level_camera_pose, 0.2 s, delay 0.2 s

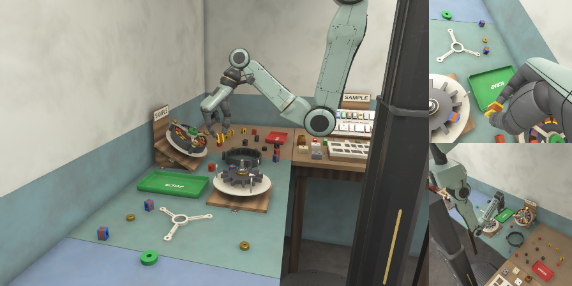R 15 304 1030, 15 99 7, -93 17 -33, 7, tips 20 38 149, 21 75 150, 9 54 76, -13 51 67. Base. Camera 512, 0 32 95, 100 0 0
R504576507515599507407517467007t500500500i500500500m500500500r500500500 B500500500

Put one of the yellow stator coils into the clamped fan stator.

R507576490513599510421517441000t501507498i501493498m500499501r500499501
